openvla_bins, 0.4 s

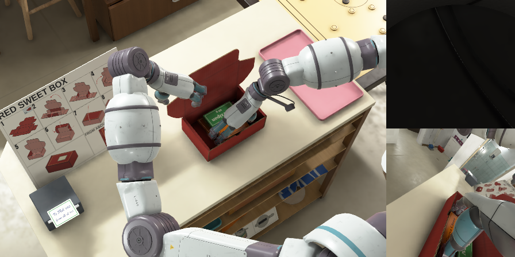R 134 0 1838, -11 37 92, -82 48 -30, 119, tips 22 -12 153, 30 128 154, 6 128 155. L -38 -82 1640, 6 28 96, -100 0 6, 65, tips 22 -16 153, 30 -101 154, 6 -101 154. Base. Camera 1627, 1 -51 -86

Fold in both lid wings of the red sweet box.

127 118 116 128 128 128 242 128 132 128 128 125 128 128 126 128 128 128 128 128 128 128 140 128 128 128 128 128 128 128 128 128 128 128 128
